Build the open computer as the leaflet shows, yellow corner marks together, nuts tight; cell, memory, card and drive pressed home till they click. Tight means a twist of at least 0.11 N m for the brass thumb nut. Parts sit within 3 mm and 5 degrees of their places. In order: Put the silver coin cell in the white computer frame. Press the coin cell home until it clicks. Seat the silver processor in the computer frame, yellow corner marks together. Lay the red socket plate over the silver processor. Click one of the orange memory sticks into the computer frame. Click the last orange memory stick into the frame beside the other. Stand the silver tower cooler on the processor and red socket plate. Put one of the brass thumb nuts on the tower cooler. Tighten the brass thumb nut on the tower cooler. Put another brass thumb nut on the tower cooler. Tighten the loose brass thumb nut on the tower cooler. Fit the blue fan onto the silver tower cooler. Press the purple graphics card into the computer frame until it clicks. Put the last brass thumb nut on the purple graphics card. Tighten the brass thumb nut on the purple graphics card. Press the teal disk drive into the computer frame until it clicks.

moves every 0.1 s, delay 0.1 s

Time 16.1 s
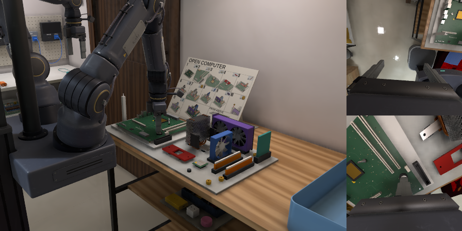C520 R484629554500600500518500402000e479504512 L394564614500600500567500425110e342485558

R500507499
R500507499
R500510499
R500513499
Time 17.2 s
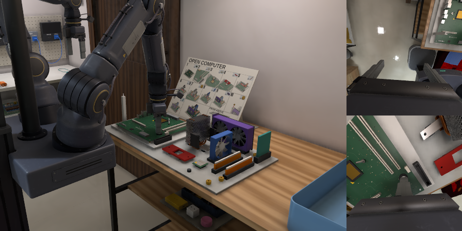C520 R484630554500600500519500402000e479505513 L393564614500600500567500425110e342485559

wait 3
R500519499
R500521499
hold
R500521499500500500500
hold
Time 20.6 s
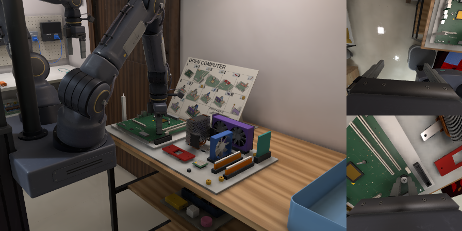C520 R485630554500600500518500402014e479505513 L394564614500600500567500425110e342485558

R501501500500500500495
hold
R501502500500500500497
hold
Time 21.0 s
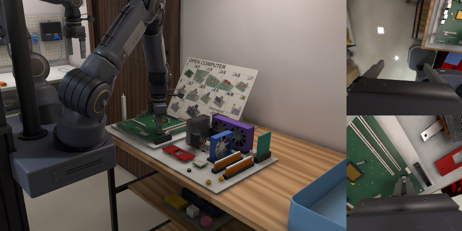C520 R485630555500600500518500402009e479505514 L394564614500600500567500425110e342485559

R501502499500501500497
hold
R501503499
R501505499
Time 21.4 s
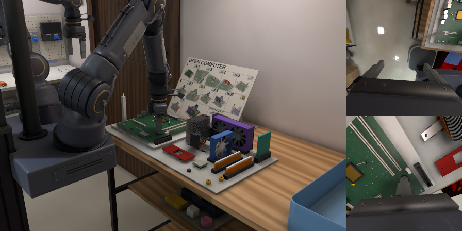C520 R485630555499600499518500402000e479505514 L394564614500600500567500425110e342485559

R501507499
R501509499
R501511499
hold
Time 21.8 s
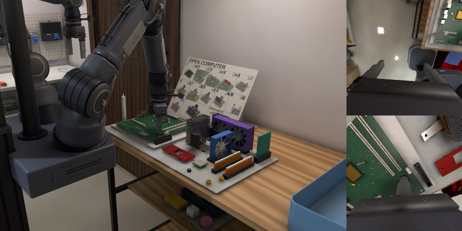C520 R485630555500600500518500402000e479505514 L393564614500600500567500425110e342485559

hold
R501500499
R502489496500499500500
R511483483501496500500
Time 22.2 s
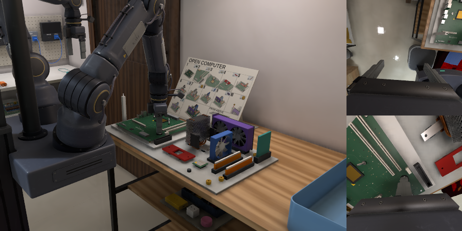C520 R486630555499600499518499402000e479505514 L394564614500600500567500425110e342485559

R519485469501494500537
R525492460500491500500
R527498458500489500500
R528500456500488500500
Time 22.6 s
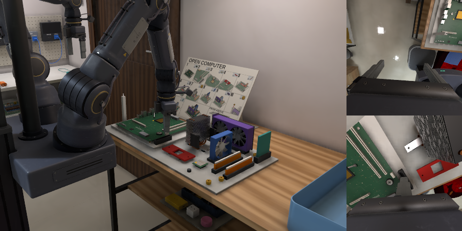C520 R494625541499600500529500404005e483500502 L394564614500600500567500425110e342485558

R527500457500487500500e516499465
R527500456500487500500e515500464
R527500457500488500500e512501466
R528500457500488499500e509501467
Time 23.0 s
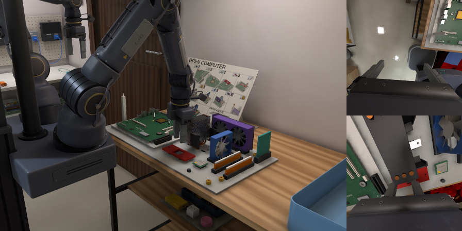C520 R506625522499600500547501412037e490500486 L394564614500600500567500425110e342485558

R528500457500487499500e508502467
R526500459499488500500
R523502462499491500500
R516507474500494500500
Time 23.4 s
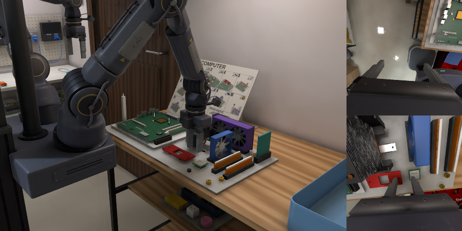C520 R518625504499600500562500421037e493500472 L394564614500600500567500425110e342485558

R509512486
R503509495
hold
R499499499500500499500
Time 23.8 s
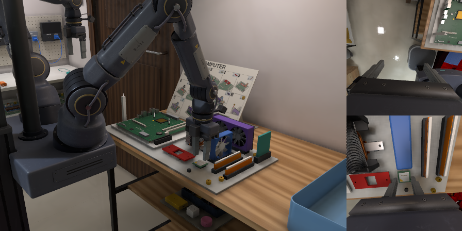C520 R522629499499600500565500424037e496503468 L394564614500600500567500425110e342485559

hold
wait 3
R499500500
R499500501
hold
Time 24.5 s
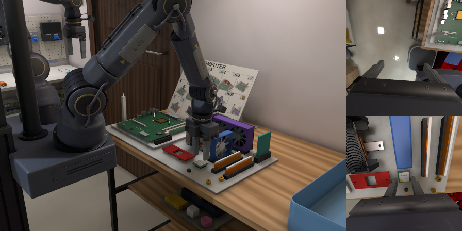C520 R522629499500600500565500424037e496503468 L394564614500600500567500425110e342485559

hold
hold
R499507499
R499513499
R499513499
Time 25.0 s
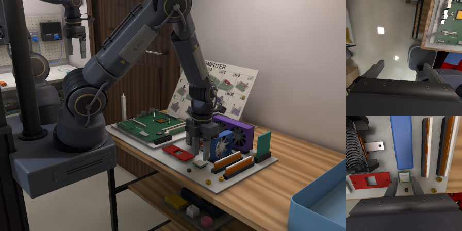C520 R522630499500600500565500424037e497504469 L394564614500600500567500425110e342485559

R499510499
R499505499
hold
R500500500500500500496
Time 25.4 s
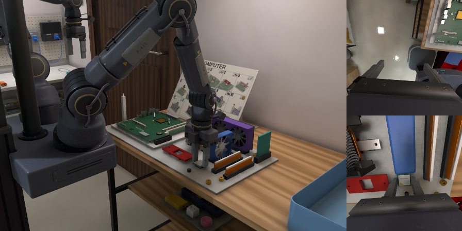C520 R522635499500600500565500424037e499506471 L394564614500600500567500425110e342485559

hold
hold
hold
R499500499500500500496
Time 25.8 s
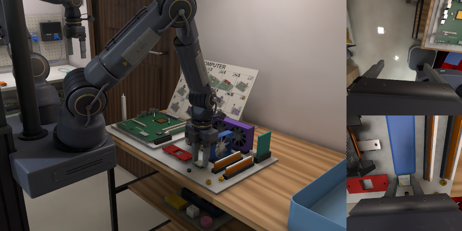C520 R522635499500600500565500424033e499506471 L394564614500600500567500425110e342485559

hold
R499500499500500500496
hold
R499500499500500500496
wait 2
R499487499
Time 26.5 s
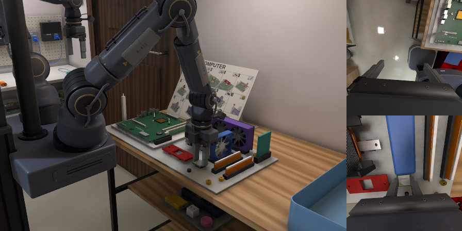C520 R522635499500600500565500424031e499506471 L394564614500600500567500425110e342485559

R499472499
R500459500
R500450500
R499446500
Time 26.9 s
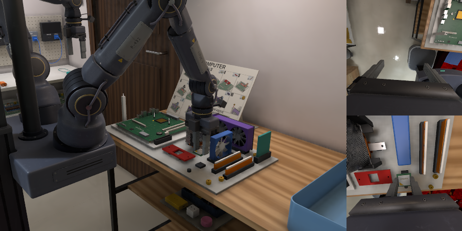C520 R522621498500600500565500424031e493500466 L394564614500600500567500425110e342485558

R498445503
R495451512
R491459522
R486478534
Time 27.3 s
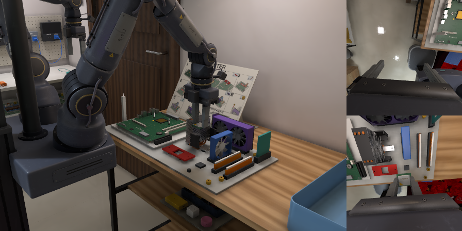C520 R520599502500600500565500424031e479491459 L394564614500600500567500425110e342485559

R483498544
R481510549
R481515548
R481517547
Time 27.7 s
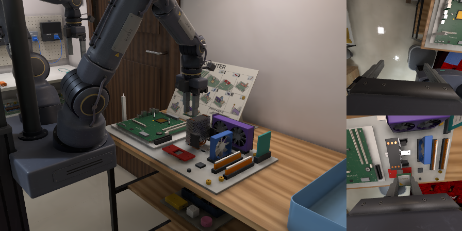C520 R513598522500600499565500424031e481491467 L394564614500600500567500425110e342485559

R480517548e516514535
R480517548
R481517547
R481516547
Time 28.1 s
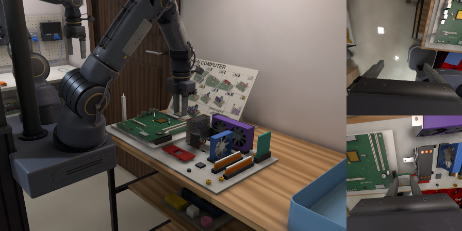C520 R504607545500600499565500424031e488499487 L394564614500600500567500425110e342486558

R481516547
R481517548
R481517547
R481516546
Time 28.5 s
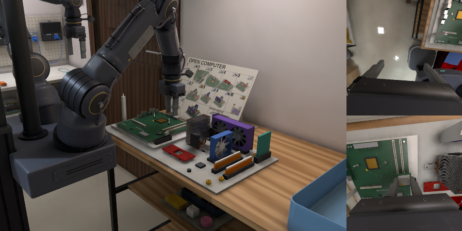C520 R497614564500600499565500424031e488505502 L394564614500600500567500425110e342486558

R481516546
R482516545
R484516542
R489517528
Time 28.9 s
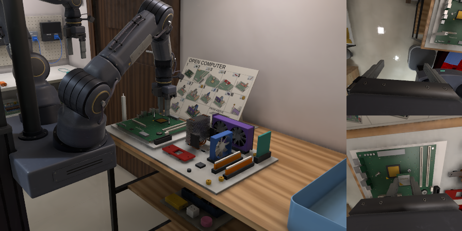C520 R489621585500600499565500424031e485515520 L394564614500600500567500425110e342486558

R494517515
R498510504
hold
hold
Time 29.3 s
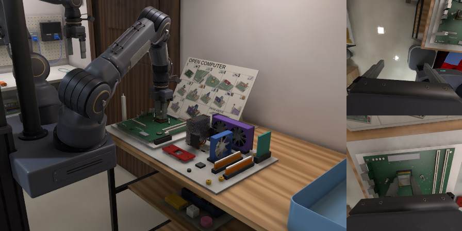C520 R486627591500600500565500424031e483523527 L394564614500600500567500425110e342486558

hold
R500499499
hold
hold
R500499498
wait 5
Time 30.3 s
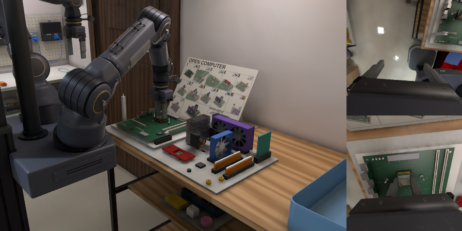C520 R487627591500600500565500424031e483523527 L394564614500600500567500425110e342486558

R500499499
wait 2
R501503499
R501507500501499500500
R501508500
R500506499
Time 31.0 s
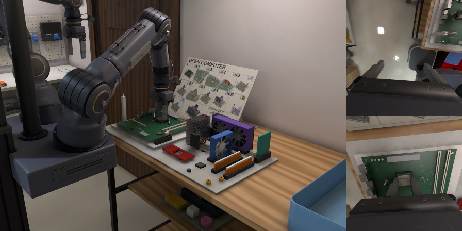C520 R487629591500600500565500424031e483524528 L394564614500600500567500425110e342486558

R500503499
hold
R500501499
hold
R500501499500500500510
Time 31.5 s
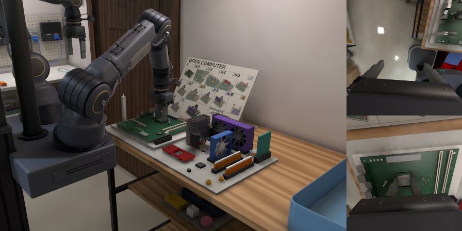C520 R487630591500600500565500424031e483524528 L394564614500600500567500425110e342485558

R500501499500500500506
hold
hold
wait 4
R501488496500499500500
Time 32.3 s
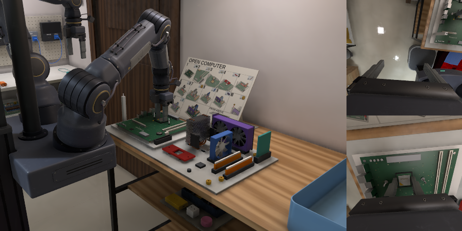C520 R487630591500600500565500424037e483525528 L394564614500600500567500425110e342486558

R501476493500496501500e505488487
R501475484499490502500
R503483475498485502500
R504491473497483503500
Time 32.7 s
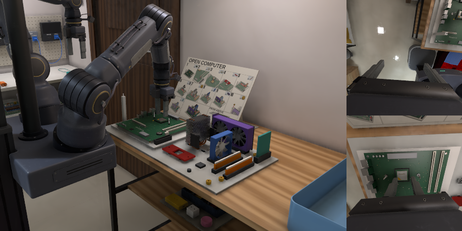C520 R487623588499600499571500429037e485520523 L394564614500600500567500425110e342486558

R504498473496482503526
R504501473496481502500
R504501473497482502500
R504501473497482502500
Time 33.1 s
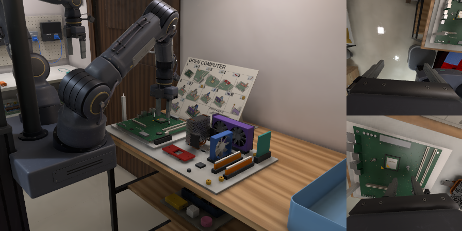C520 R489621576496600493587500451037e489517516 L394564614500600500567500425110e342486558

R504501473496482501500
R504500473496482501500
R505501473496482501500
R505501472496482500500
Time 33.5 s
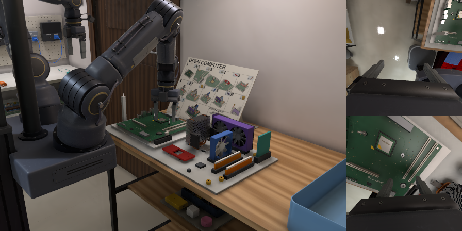C520 R491622565497599487597500477063e492515511 L394564614500600500567500425110e342486558

R505501473496483500500
R505500473495482500500
R505501474495482500500
R505501473496482499500
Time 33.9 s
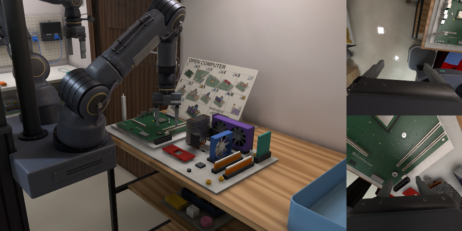C520 R493623553501598480600500505063e494513506 L394564614500600500567500425110e342486558

R506501473496483499500
R506501473496482499500e504496489
R506500475496482499500e503496489
R505500474496482498500e500494489
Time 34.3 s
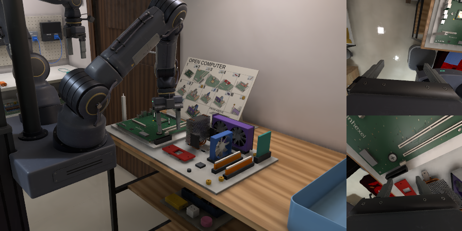C520 R496623542508597475595500532063e495511501 L394564614500600500567500425110e342486558

R505501474497483498500
R506501472497483498500
R506502471497484498500
R505508477498489498500
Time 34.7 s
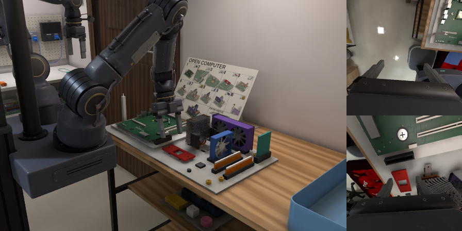C520 R498624530517595474583500556063e495508496 L394564614500600500567500425110e342486558

R503513485499494499500
R501510492
hold
hold
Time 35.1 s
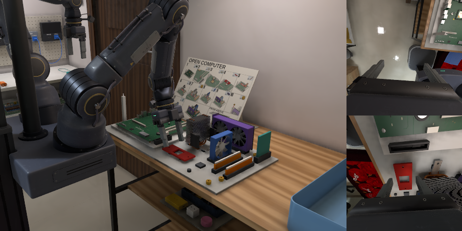C520 R500628523522594474576500565063e495508495 L394564614500600500567500425110e342486558

hold
R499507499
R499514499500500499500
R500514499
R500511499
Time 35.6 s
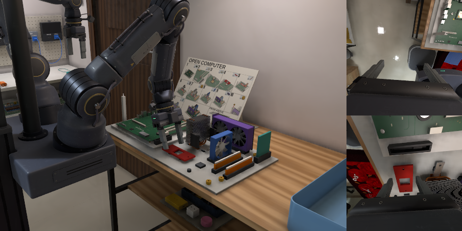C520 R500631523522594474576500565063e496510497 L394564614500600500567500425110e342486558

hold
R499501499
hold
R500500499500500500495
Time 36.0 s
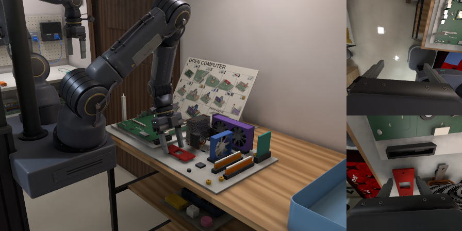C520 R500634523523594474576500565063e497512499 L394564614500600500567500425110e342486558

hold
hold
R499499500500500500495
R499499500500500500495
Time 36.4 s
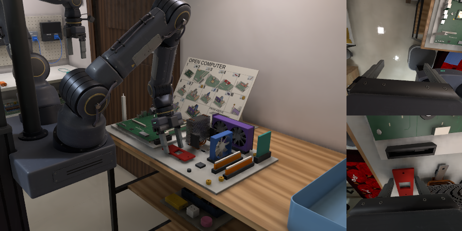C520 R500634523522594474576500565055e497512499 L394564614500600500567500425110e342486558

R500499499500500500495
R500499499500500500495
hold
R499500499500500500495
hold
R500499499500500500504
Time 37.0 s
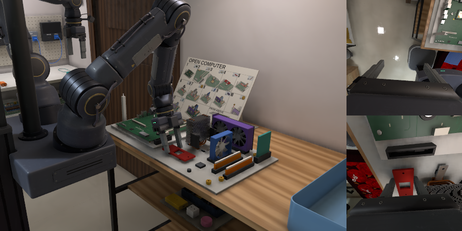C520 R500634523522594474576500565051e497512499 L394564614500600500567500425110e342486558

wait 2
R499488500
R499474500
R499461499
R500454499
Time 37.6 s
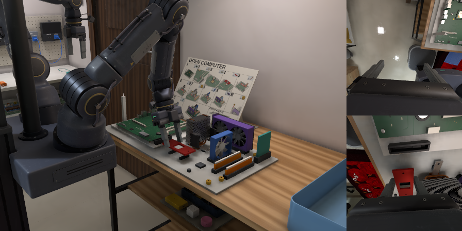C520 R500627523522594474576500565051e495508496 L394564614500600500567500425110e342486558

R500449501
R498450504
R495457516
R493468529
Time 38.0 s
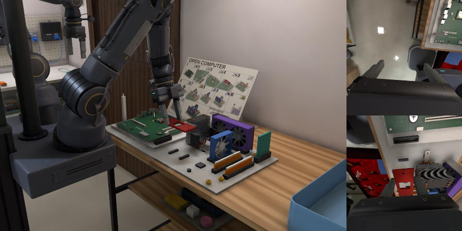C520 R499605525522594474576500565051e487497484 L394564614500600500567500425110e342486558

R491486540
R489502545e507516537
R488511547
R488514547
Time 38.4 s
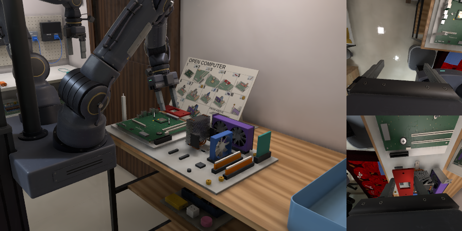C520 R495602546522594473576501565051e487502498 L394564614500600500567500425110e342486559

R488515546
R488515546
R489516546
R489516547
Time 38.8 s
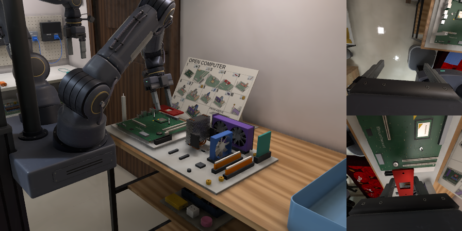C520 R490608564522594473576501565051e486509512 L394564614500600500567500425110e342486558

R489515546501500499500
R488514545
R488514545
R490515540
